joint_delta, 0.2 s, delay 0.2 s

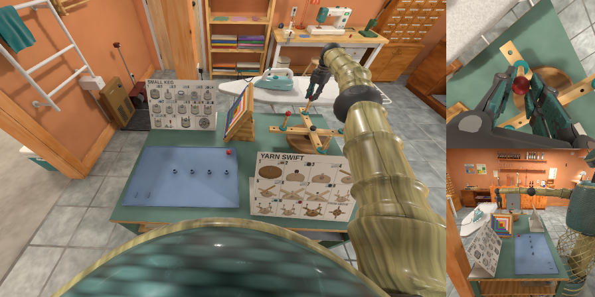R joints 91 20 63 14 116 89 -135, 1025 -469 1005, -7 0 -100, -79 -61 5, 26. Torso joints 721. Base. Head 3 50. Camera 126 4 1565, 64 4 -77, 6 -100 0

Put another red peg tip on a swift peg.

R524542497594495471543475 B500500500
